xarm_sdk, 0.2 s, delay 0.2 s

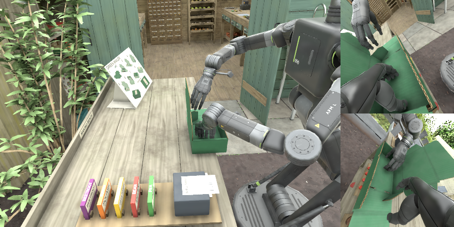R 461 -142 959, 26 -6 -96, 35 93 4, 78, tips 15 5 124, 21 88 125, 4 108 125, -13 108 121, -28 104 102. L 451 68 878, 1 3 -100, -15 99 3, 71, tips 15 -4 124, 21 -89 125, 4 -91 125, -12 -90 122, -28 -92 108. Base. Camera 589 888 1519, 3 -86 -51, -100 0 -5
right.set_servo_cartesian([461.0, -141.7, 959.0, 177.5, 15.2, 158.6])
right.set_gripper_position(691)
right.move_thumb(15.0, 4.9, 124.0)
right.move_index(21.3, 88.3, 125.2)
right.move_middle(3.7, 107.5, 125.1)
right.move_ring(-12.6, 107.5, 121.3)
right.move_little(-28.4, 104.3, 102.2)
left.set_servo_cartesian([450.9, 68.3, 878.3, 178.2, 0.7, -171.5])
left.set_gripper_position(626)
left.move_thumb(15.1, -4.0, 124.1)
left.move_index(21.3, -88.6, 125.4)
left.move_middle(3.9, -90.8, 124.9)
left.move_ring(-12.3, -89.9, 121.6)
left.move_little(-27.7, -91.6, 108.3)
base.move(0.0, 0.0, 0.0)

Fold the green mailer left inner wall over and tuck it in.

right.set_servo_cartesian([445.7, -163.5, 956.6, 171.8, 10.1, 140.1])
right.set_gripper_position(692)
right.move_thumb(15.1, 4.7, 123.9)
right.move_index(21.3, 88.9, 125.2)
right.move_middle(3.7, 106.5, 124.9)
right.move_ring(-12.6, 107.0, 121.3)
right.move_little(-27.3, 99.1, 104.7)
left.set_servo_cartesian([448.2, 70.8, 860.9, 174.9, 0.3, -171.3])
left.set_gripper_position(677)
left.move_thumb(15.1, -4.6, 124.0)
left.move_index(20.3, -98.5, 124.1)
left.move_middle(4.1, -91.2, 126.5)
left.move_ring(-12.4, -89.8, 121.6)
left.move_little(-27.6, -91.8, 108.3)
base.move(-0.1, 0.0, 0.0)
